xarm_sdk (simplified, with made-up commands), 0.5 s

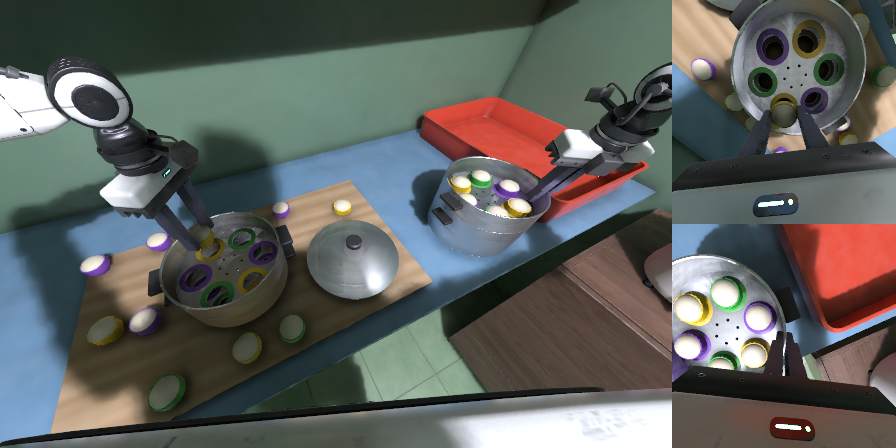R 508 -511 123, 20 -4 -98, -22 -98 0, 5. L 441 251 131, 0 0 -100, -99 17 0, 47. Base. Head -4 50. Camera 147 -6 489, 64 -4 -77, -7 -100 0
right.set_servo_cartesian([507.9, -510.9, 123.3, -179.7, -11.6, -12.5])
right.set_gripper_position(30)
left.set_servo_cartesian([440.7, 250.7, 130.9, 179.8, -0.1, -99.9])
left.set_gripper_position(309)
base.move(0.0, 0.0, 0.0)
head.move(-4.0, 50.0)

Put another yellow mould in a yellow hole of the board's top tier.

right.set_servo_cartesian([508.0, -510.4, 123.5, -179.9, -12.1, -12.7])
right.set_gripper_position(130)
left.set_servo_cartesian([440.9, 250.6, 94.4, 179.8, -0.2, -99.9])
left.set_gripper_position(409)
base.move(0.0, 0.1, 0.0)
